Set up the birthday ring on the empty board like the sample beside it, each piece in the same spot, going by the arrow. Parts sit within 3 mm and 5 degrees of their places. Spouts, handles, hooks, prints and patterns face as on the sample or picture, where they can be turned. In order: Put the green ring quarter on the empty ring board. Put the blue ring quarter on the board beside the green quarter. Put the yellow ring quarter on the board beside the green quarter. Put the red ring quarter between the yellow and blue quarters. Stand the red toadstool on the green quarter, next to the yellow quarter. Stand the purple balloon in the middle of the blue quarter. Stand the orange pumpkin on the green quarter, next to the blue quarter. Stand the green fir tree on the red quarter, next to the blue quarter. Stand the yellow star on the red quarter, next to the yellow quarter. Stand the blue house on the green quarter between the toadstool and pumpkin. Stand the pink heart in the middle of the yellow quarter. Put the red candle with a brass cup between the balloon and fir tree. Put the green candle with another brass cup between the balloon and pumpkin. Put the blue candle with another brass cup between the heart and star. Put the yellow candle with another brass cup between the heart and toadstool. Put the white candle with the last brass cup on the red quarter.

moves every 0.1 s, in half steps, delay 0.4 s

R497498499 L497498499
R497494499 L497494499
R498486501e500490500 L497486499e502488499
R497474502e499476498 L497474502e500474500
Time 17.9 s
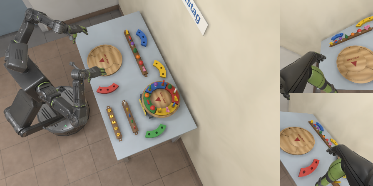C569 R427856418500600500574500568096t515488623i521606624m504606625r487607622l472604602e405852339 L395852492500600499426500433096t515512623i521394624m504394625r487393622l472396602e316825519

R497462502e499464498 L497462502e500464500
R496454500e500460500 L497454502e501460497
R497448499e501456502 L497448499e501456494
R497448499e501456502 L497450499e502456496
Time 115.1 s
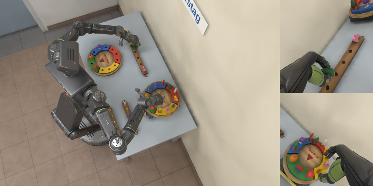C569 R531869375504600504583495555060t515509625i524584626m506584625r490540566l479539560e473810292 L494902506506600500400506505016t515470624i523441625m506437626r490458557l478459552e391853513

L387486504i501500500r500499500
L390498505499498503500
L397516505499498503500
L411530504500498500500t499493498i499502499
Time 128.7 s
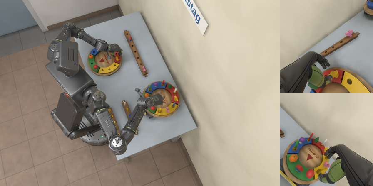C569 R531869375504600504583495555060t515509625i524584626m506584625r490540566l479539560e474810292 L459898485502600501412502453027t515474624i524432625m507432625r490459561l478461556e371859515

L543490600501506497500r500499501
L544500598501506497500r500499501
L541510597502506496500e515490502
L540518595502506496500e521494499
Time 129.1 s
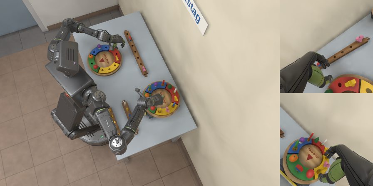C569 R531869375504600504583495555060t515509625i524584626m506584625r490540566l479539560e474810292 L466887499503600501410503456027t515474624i524432625m507432625r490461565l479461559e372851518

L539534593502506496500e529506494
L537550583502506496500e536514490
L523568556e528522488
L511578533
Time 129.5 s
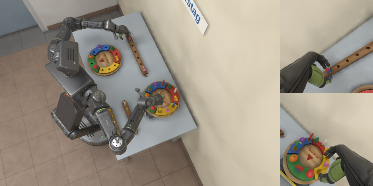C569 R531869376504600504583495555060t515509625i524584626m506584625r490540566l479539560e474810292 L476888520504600502408504460027t515474624i524432625m507432625r490460566l479461559e374848519

L503572512501500497500
L498558501
L497542499
L499532498
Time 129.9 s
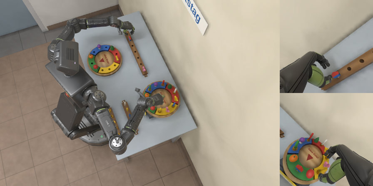C569 R531869376504600504583495555060t515509625i524584626m506584625r490540566l479539560e473810292 L483900536505600502407506463027t515474624i524432625m507432625r490460566l479461559e381850517

L497524499
L497518499
hold
hold
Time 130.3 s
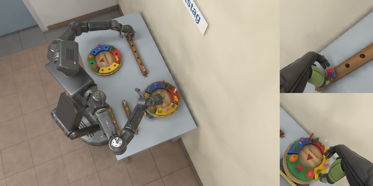C569 R531869375504600504583495555060t515509625i524584626m506584625r490540566l479539560e473810292 L483911537506600502407507463027t515474624i524432625m507432625r490460566l479461559e383856514

L497498499
hold
Lt500495500i500505500m500504500
hold
